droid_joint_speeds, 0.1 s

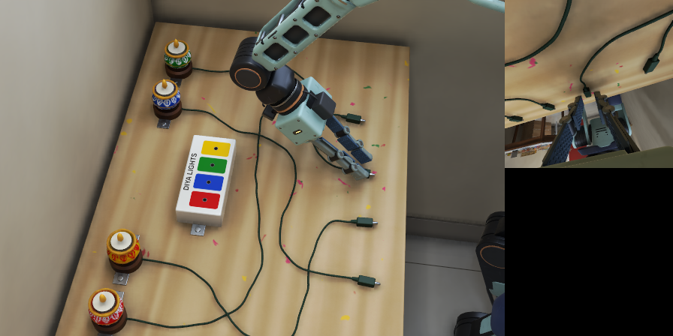R joints -5 75 2 71 -2 79 1, 414 38 34, -70 -9 -71, 12 -99 0, 27. Torso joints 425. Base. Camera 284 851 1106, 23 -55 -81, -92 -38 0

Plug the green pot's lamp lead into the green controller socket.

[0.00, 0.06, 0.00, -0.03, 0.00, -0.03, 0.00, 0.80, 0.000, 0.000, 0.000, 0.00]
